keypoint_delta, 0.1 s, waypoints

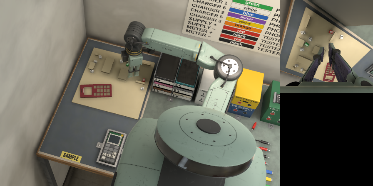R 48 1454 967, 0 100 -1, 26 -1 -97, 13. Base. Camera 1525, 5 86 51, 100 -5 0

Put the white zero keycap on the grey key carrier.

R508508545505499504497500502 B499500500
